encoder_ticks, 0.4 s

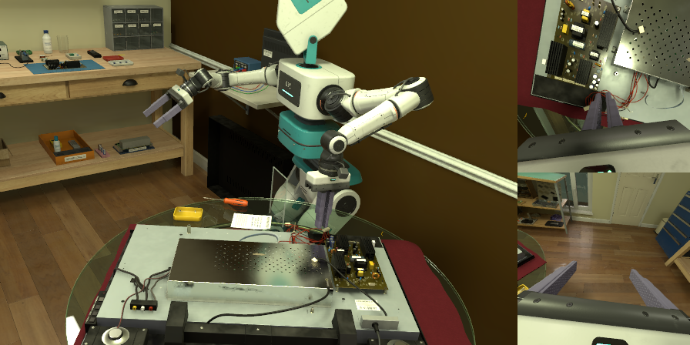R joints 70 41 -64 108 -145 72 55, 648 -158 267, 81 11 -57, 13 -99 0, 128. L joints 39 121 -62 118 -81 61 97, 252 551 144, 6 7 -100, 99 8 6, 11. Torso joints 306. Base. Camera 923 1664 888, -34 -84 -42, -94 35 6
2845,2515,1318,3273,396,2870,2672,128,2493,3426,1346,3395,1131,2737,3155,11,306,0,0,2048

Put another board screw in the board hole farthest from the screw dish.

2844,2515,1318,3273,395,2869,2672,128,2472,3364,1421,3507,856,2712,3401,11,307,0,0,2048
